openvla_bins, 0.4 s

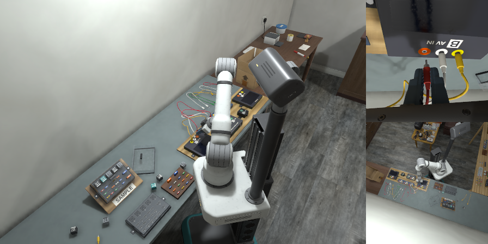R 101 64 1674, -56 41 72, -41 62 -67, 10. Base. Camera 1279, -4 -73 -68

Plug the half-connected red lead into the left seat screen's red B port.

128 130 130 128 128 128 1 128 128 128
